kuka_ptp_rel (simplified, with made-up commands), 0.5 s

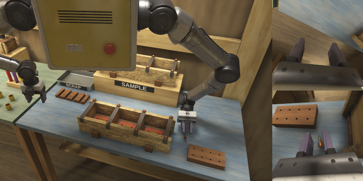R joints 4 58 -69 83 81 -85 25, 48 -425 58, -86 7 -50, 9 100 0, 27. L joints -3 79 -68 137 22 -60 75, 130 344 190, 0 0 -100, 0 -100 0, 61. Torso joints 632. Base. Camera -714 -141 888, 80 -2 -60, 0 -100 2

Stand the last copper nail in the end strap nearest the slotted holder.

R: PTP_REL {A1 1.69, A2 -4.42, A3 -2.20, A4 -8.16, A5 -0.29, A6 1.30, A7 -3.68}
L: PTP_REL {A1 -0.02, A2 -0.15, A3 -0.02, A4 -0.08, A5 -0.06, A6 -0.04, A7 0.00}
